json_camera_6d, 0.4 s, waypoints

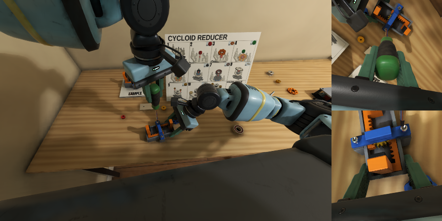R 18 77 486, -59 60 55, -29 -79 55, 56. L -36 -47 341, 0 58 82, -81 48 -34, 29. Base. Camera 466, 0 -57 -82
{"right": {"position": [0.018, 0.077, 0.486], "rotation": [-0.755, -0.162, -0.636, -0.292, -0.785, 0.546], "gripper": 0.056}, "left": {"position": [-0.036, -0.047, 0.341], "rotation": [0.592, 0.658, -0.466, -0.806, 0.482, -0.343], "gripper": 0.029}, "base": [0.000, 0.000, 0.000]}

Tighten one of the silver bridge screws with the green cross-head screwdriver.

{"right": {"position": [0.018, 0.077, 0.486], "rotation": [-0.755, -0.160, -0.636, -0.293, -0.785, 0.545], "gripper": 0.046}, "left": {"position": [-0.036, -0.042, 0.350], "rotation": [0.534, 0.690, -0.488, -0.846, 0.434, -0.310], "gripper": 0.000}, "base": [0.000, 0.000, 0.000]}
